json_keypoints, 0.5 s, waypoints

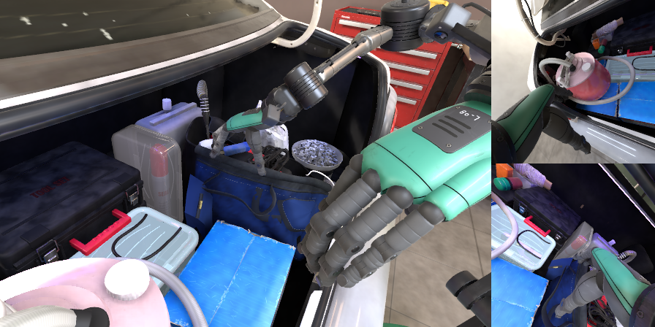R 489 -448 803, 2 -1 -100, 71 -71 2, 96, tips 15 -12 123, 21 106 124, 4 106 126, -13 107 122, -28 104 102. L 492 -71 968, 0 0 -100, -100 0 0, 96, tips 15 12 123, 21 -106 124, 4 -106 125, -13 -107 122, -28 -104 102. Camera 677 70 1165, -31 -77 -55, -95 31 10
{"right": {"points": [487.0, -445.9, 922.5, 448.2, -406.5, 801.3, 530.0, -488.7, 803.9], "thumb": [15.3, -12.3, 123.0], "index": [21.4, 106.3, 124.0], "middle": [3.8, 106.0, 125.7], "ring": [-12.9, 107.1, 121.6], "little": [-28.4, 104.4, 102.2]}, "left": {"points": [491.7, -71.3, 1087.6, 433.8, -71.5, 967.6, 549.8, -71.5, 967.6], "thumb": [15.1, 12.0, 123.1], "index": [21.1, -105.7, 124.2], "middle": [4.0, -106.2, 125.3], "ring": [-12.5, -106.9, 121.6], "little": [-28.1, -104.4, 102.2]}}

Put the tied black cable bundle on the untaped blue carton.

{"right": {"points": [348.5, -584.2, 918.2, 308.4, -541.0, 798.6, 388.2, -625.1, 797.7], "thumb": [15.0, -12.8, 122.9], "index": [21.2, 106.8, 123.9], "middle": [3.9, 106.0, 125.3], "ring": [-13.0, 107.2, 121.6], "little": [-28.7, 103.8, 102.6]}, "left": {"points": [491.4, -71.3, 1087.6, 433.6, -71.4, 967.5, 549.6, -71.4, 967.7]}}
